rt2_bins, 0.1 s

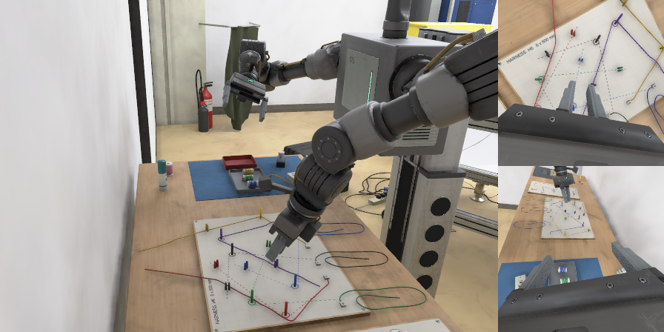R 434 -114 235, 19 85 -49, 92 2 40, 110. L 431 384 73, 32 -27 -91, -64 -77 0, 22. Camera 592 1067 548, -14 -91 -38, -99 14 2

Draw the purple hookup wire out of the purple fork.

0 128 128 128 128 128 128 0 118 128 127 125 125 123 204
